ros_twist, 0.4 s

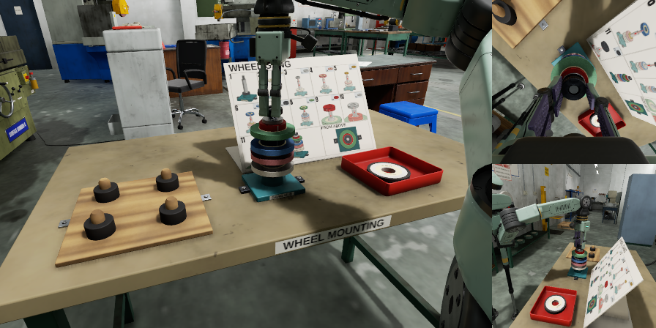R 749 -97 191, 0 0 -100, 70 -72 0, 41. Base. Camera 188 247 359, 81 -40 -42, -45 -89 -3

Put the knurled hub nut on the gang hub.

twist: {linear: {x: 0.000, y: 0.000, z: 0.000}, angular: {x: 0.00, y: 0.00, z: -0.01}}
gripper: {position: 0.051}
cmd_vel: {linear: {x: 0.000, y: 0.000}, angular: {z: 0.000}}
